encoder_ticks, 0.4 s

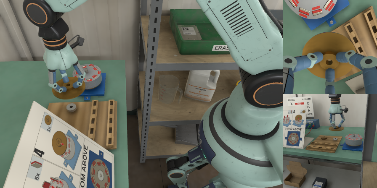R joints 15 29 87 3 57 -133, 518 -136 114, 0 1 -100, -45 89 1, 27, tips 0 -23 145, 19 11 144, -18 11 144. Torso joints 269. Base. Camera 336 367 584, -8 -69 -72, -100 8 4
2218,2373,3037,2085,2694,529,27,0,-23,145,19,11,144,-18,11,144,269,0,0,2048

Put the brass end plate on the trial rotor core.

2329,2381,3028,2098,2701,411,13,0,-2,134,-8,-4,127,6,-5,128,269,0,0,2048
